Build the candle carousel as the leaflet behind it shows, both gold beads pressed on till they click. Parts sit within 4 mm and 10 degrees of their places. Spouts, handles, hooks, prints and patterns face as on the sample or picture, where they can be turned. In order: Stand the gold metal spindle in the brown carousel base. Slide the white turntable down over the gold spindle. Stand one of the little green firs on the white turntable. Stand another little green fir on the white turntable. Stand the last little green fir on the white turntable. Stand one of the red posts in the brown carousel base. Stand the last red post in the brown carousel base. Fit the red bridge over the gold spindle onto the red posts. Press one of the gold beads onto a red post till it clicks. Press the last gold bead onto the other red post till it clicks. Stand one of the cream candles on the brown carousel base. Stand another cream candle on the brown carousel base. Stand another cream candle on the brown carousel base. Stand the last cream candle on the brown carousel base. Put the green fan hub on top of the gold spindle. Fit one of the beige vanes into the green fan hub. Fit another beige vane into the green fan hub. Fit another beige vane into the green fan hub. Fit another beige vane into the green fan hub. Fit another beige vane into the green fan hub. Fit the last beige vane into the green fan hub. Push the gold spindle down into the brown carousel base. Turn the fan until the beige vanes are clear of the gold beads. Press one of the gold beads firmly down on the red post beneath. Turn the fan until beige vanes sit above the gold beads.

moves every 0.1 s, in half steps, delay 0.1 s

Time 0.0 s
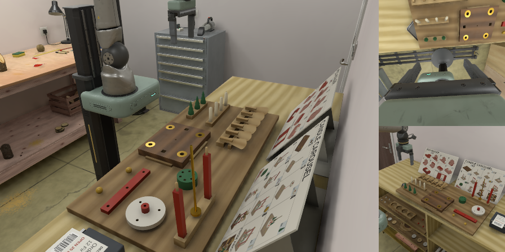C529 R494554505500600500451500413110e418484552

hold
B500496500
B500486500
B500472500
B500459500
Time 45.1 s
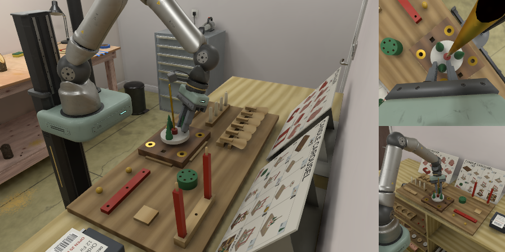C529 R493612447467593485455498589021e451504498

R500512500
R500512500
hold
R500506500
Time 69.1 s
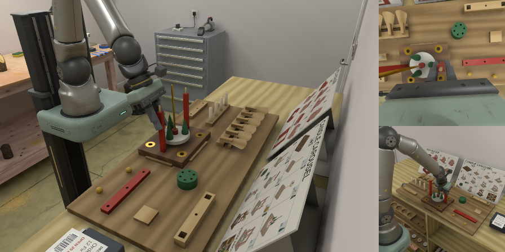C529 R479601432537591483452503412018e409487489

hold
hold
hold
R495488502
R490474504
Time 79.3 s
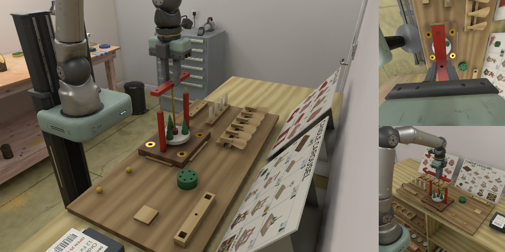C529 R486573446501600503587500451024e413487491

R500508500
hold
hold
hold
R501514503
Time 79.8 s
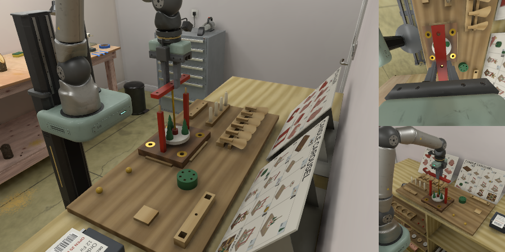C529 R486575446501600503587500451024e413487490

R504526506500502500500
R505528509500504500500
R503524508
hold
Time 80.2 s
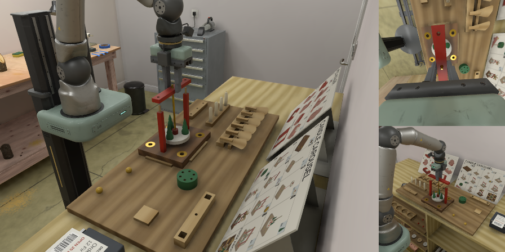C529 R487579447501600503586500449024e414488489

R502504501
hold
hold
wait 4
R500502500498502499500
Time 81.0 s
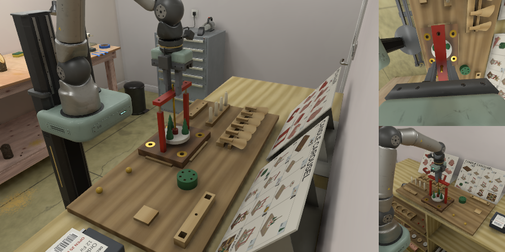C529 R487581447501600503586500449024e415488489

R499506502
R499510502
R500512500
R500512500
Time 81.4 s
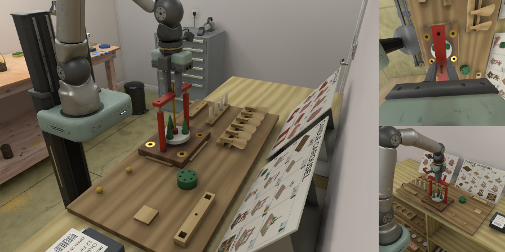C529 R487582448502600502586500449024e415488489

R498512499500500500500
R498514499500498500500
R499516502
R499516502
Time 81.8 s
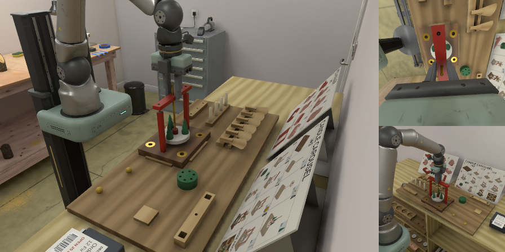C529 R487585448502600502586499449024e416488489

R500516500
R498516499499498502500
R498516499
R498516499
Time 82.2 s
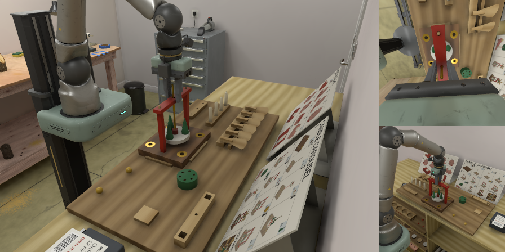C529 R487587448502600503587499450024e416488488

R499518502
R499520502500498500500
R499522502
hold
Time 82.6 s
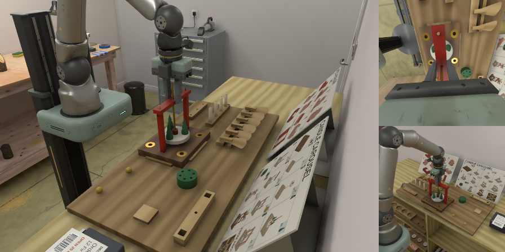C529 R487588448502600501587499450024e417488488

hold
R501510498
R501502498
R500498500
R499498502500500500512
hold
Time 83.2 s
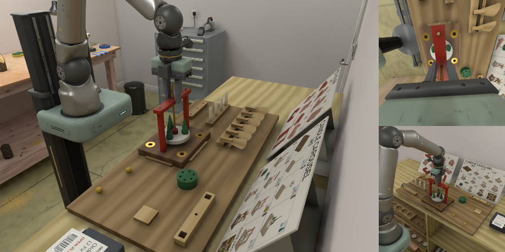C529 R487588448502600502587499451024e416488488

R500500500
hold
hold
hold
R498476499
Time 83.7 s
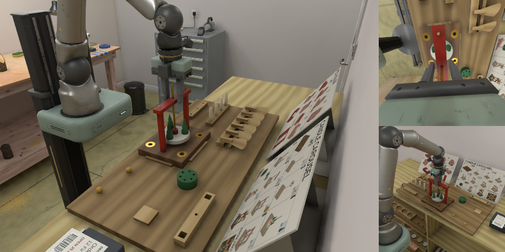C529 R487587448502600502587499451036e416488488

R496452494
R487446480500506500500
R473458459502514501500
R456480439502524501500
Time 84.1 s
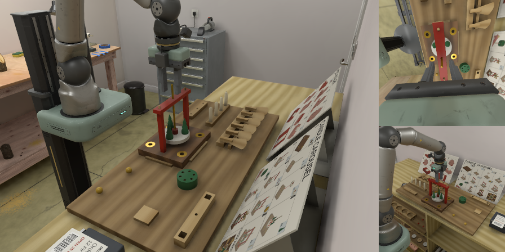C529 R485578445502600502585499448036e414487490

R441504427500532500500
R435530426499536502500
R436550433499538502500
R440570446502538501500
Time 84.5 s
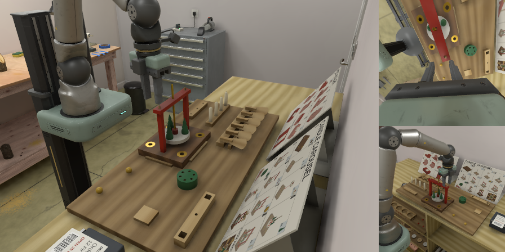C529 R474579431502600502573500431036e411487487

R443582455502536501500
R447588461499534502500
R453592466499532502500
R460596471500528500500
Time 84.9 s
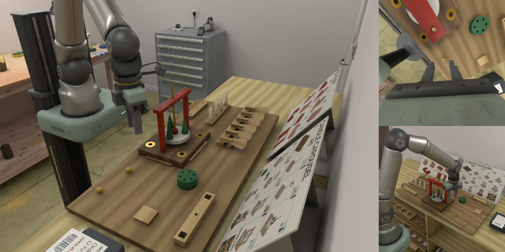C529 R460599420501600502548501412036e414490480

R465594475500522500500
R479576487500512500500
R493556497500506500500
R500528500
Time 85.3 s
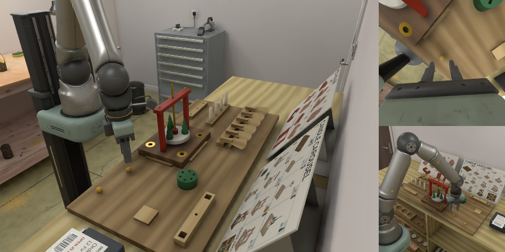C529 R454616416502600503536502407036e419495470

R500508500
hold
hold
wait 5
R500510500
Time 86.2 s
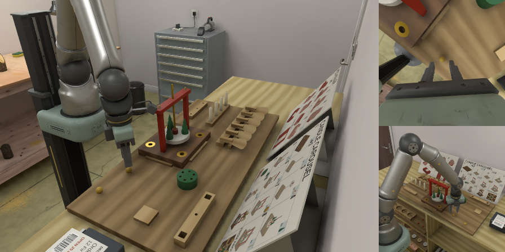C529 R454620416502600503535502406036e421496468

R500522500
R502532501
R502536501
R500530500
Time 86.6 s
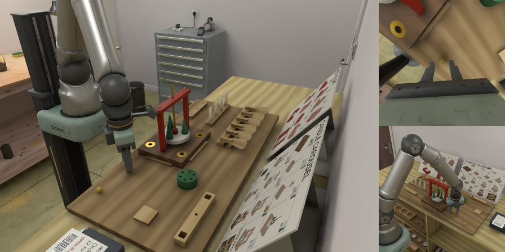C529 R454624416502600503535502406036e422498466

R500522500
R500510500
hold
hold
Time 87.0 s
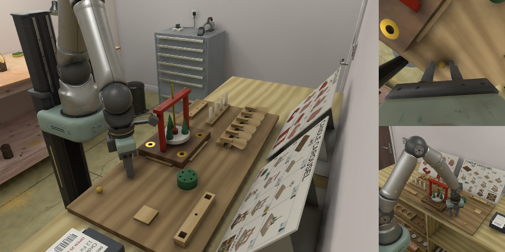C529 R454629416502600503535502406036e424500463

R500500500499500502463
hold
hold
hold
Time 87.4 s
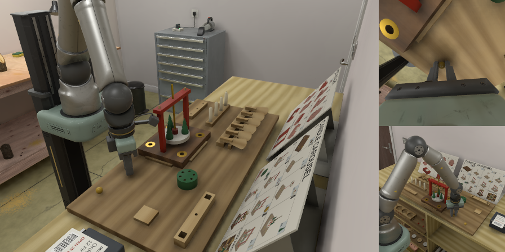C529 R454629416501600502535502406017e424500463

hold
hold
R501476503
R505450509500504500500
R517428528500514500500
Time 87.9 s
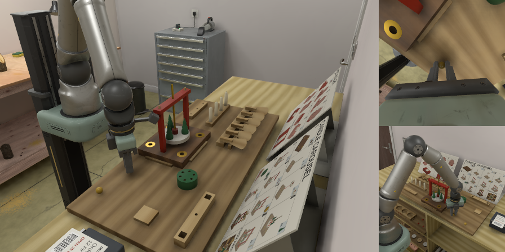C529 R454625416501600502535502406017e424499464

R527418550500522500500
R533418563500528500500
R538422567502532501500
R541426570501532503500
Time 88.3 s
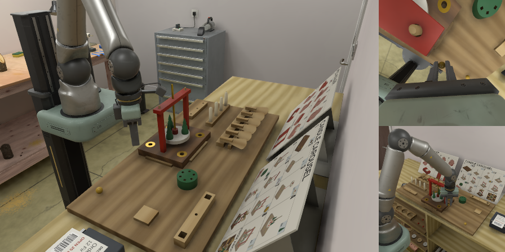C529 R460608427502600502517501402017e418491479

R542428573501532503500
R544428574502534501500
R547430571502536501500
R554432569502536501500
